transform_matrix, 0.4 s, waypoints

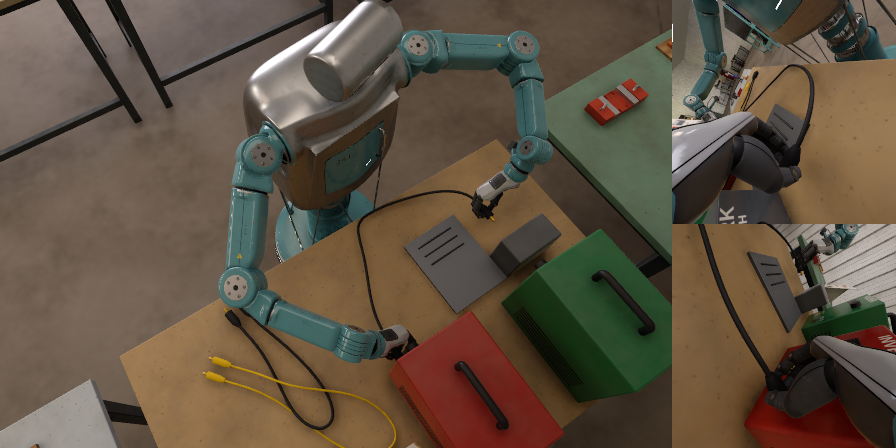R 593 -235 66, 37 -3 -93, 9 100 0, 16, tips 19 31 124, 25 62 126, 5 62 125. L 456 233 67, 27 -9 -96, 31 95 0, 18, tips 18 -33 123, 19 -67 124, 5 -64 126. Base. Camera 674 -480 1334, -33 25 -91, 63 77 -1
right matrix: -0.926 0.088 0.367 0.593 0.082 0.996 -0.032 -0.235 -0.368 0.001 -0.930 0.066; gripper: 0.016; thumb: 0.019 0.031 0.124; index: 0.025 0.062 0.126; middle: 0.005 0.062 0.125
left matrix: -0.914 0.306 0.265 0.456 0.294 0.952 -0.086 0.233 -0.279 -0.001 -0.960 0.067; gripper: 0.018; thumb: 0.018 -0.033 0.123; index: 0.019 -0.067 0.124; middle: 0.005 -0.064 0.126
base: 0.000 0.000 0.000

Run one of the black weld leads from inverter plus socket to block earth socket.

right matrix: -0.922 0.097 0.375 0.588 0.090 0.995 -0.036 -0.233 -0.376 0.000 -0.927 0.064; gripper: 0.002; thumb: 0.020 0.066 0.108; index: 0.019 0.035 0.114; middle: 0.005 0.051 0.120
left matrix: -0.914 0.308 0.263 0.457 0.296 0.951 -0.086 0.233 -0.277 -0.001 -0.961 0.067; gripper: 0.003; thumb: 0.015 -0.050 0.117; index: 0.020 -0.056 0.122; middle: 0.005 -0.054 0.122
